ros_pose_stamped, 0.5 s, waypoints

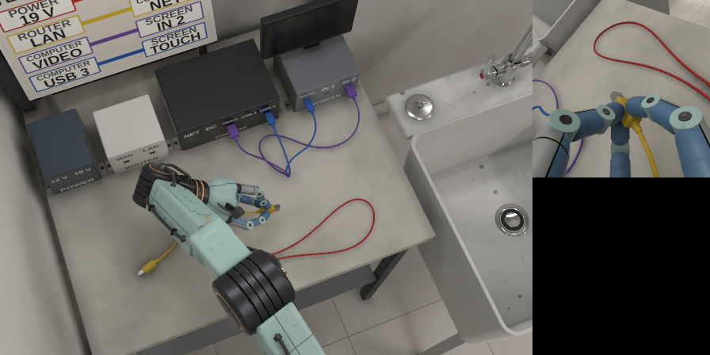R 485 -89 90, -36 -74 -57, -15 65 -75, 5, tips 0 -5 145, 12 6 146, -11 5 146. Base. Camera 83 145 1454, 31 -18 -93, -48 -88 1
pose: {position: {x: 0.4849, y: -0.0891, z: 0.0904}, orientation: {x: -0.009, y: -0.886, z: 0.420, w: 0.197}}
gripper: {position: 0.0051}
thumb: {thumb_x: 0.0000, thumb_y: -0.0052, thumb_z: 0.1448}
index: {index_x: 0.0122, index_y: 0.0063, index_z: 0.1459}
middle: {middle_x: -0.0115, middle_y: 0.0054, middle_z: 0.1458}
base: {forward: 0.0000, left: 0.0000, turn_left: 0.000}

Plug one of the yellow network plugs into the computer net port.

pose: {position: {x: 0.5258, y: -0.0685, z: 0.0926}, orientation: {x: 0.272, y: -0.815, z: 0.456, w: 0.234}}
gripper: {position: 0.0000}
thumb: {thumb_x: 0.0000, thumb_y: 0.0009, thumb_z: 0.1417}
index: {index_x: -0.0026, index_y: 0.0011, index_z: 0.1379}
middle: {middle_x: 0.0035, middle_y: 0.0014, middle_z: 0.1378}
